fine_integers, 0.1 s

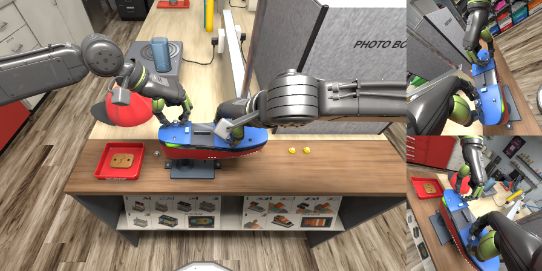R 412 -61 1010, 3 1 -100, 88 47 3, 23, tips 14 28 124, 24 66 126, 6 66 125, -9 41 59, -22 41 52. L 469 76 1010, 0 -3 -100, -31 95 -3, 24, tips 15 -28 124, 24 -67 125, 6 -66 125, -10 -41 61, -21 -39 56. Base. Head 0 50. Camera 100 0 1390, 64 0 -77, 0 -100 0
41165,-6146,101030,16017,26783,373,2299,1428,2802,12421,2413,6604,12558,613,6597,12519,-949,4134,5870,-2195,4055,5199,46871,7598,101042,4920,-30996,499,2392,1535,-2762,12406,2377,-6678,12537,597,-6629,12501,-957,-4058,6109,-2146,-3911,5574,0,0,0,-8,8724

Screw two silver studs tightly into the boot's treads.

41345,-6239,100951,11498,29118,544,2331,1394,2837,12413,2419,6615,12569,609,6572,12528,-948,4018,6389,-2091,3952,5593,46787,7553,101013,9881,-29789,484,2403,1551,-2726,12418,2360,-6612,12563,594,-6620,12507,-956,-4053,6285,-2125,-3920,5847,-19,-1,2,-4,8722
